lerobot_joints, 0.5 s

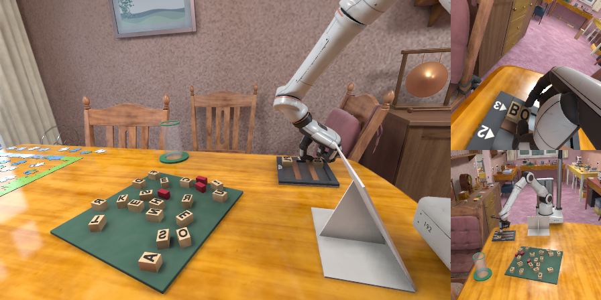R joints 46 38 101 -59 78 138, 315 -474 24, 2 -22 -98, -100 -2 -2, 19, tips 24 38 155, 25 92 157, 9 65 89, -15 61 79, -31 60 72. Torso joints 578. Base. Camera 471 361 376, 23 -91 -35, -97 -23 -4
{"j1.pos": 45.9, "j2.pos": 37.7, "j3.pos": 100.7, "j4.pos": -59.0, "j5.pos": 77.8, "j6.pos": 138.0, "grip.pos": 14, "thumb_x.pos": 24.4, "thumb_y.pos": 38.1, "thumb_z.pos": 155.2, "index_x.pos": 24.7, "index_y.pos": 92.0, "index_z.pos": 156.8, "middle_x.pos": 9.2, "middle_y.pos": 64.5, "middle_z.pos": 88.9, "ring_x.pos": -14.6, "ring_y.pos": 61.0, "ring_z.pos": 79.3, "little_x.pos": -31.2, "little_y.pos": 59.6, "little_z.pos": 71.9, "t1.pos": 578.1, "forward.pos": 0.0, "left.pos": 0.0, "turn_left.pos": 0.0}

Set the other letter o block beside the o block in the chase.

{"j1.pos": 43.6, "j2.pos": 33.3, "j3.pos": 102.4, "j4.pos": -59.7, "j5.pos": 79.7, "j6.pos": 134.0, "grip.pos": 16, "thumb_x.pos": 24.3, "thumb_y.pos": 36.6, "thumb_z.pos": 155.3, "index_x.pos": 23.7, "index_y.pos": 97.0, "index_z.pos": 156.8, "middle_x.pos": 9.2, "middle_y.pos": 62.6, "middle_z.pos": 104.0, "ring_x.pos": -14.5, "ring_y.pos": 58.9, "ring_z.pos": 90.1, "little_x.pos": -30.3, "little_y.pos": 56.4, "little_z.pos": 80.7, "t1.pos": 578.2, "forward.pos": -0.2, "left.pos": 0.0, "turn_left.pos": 0.0}
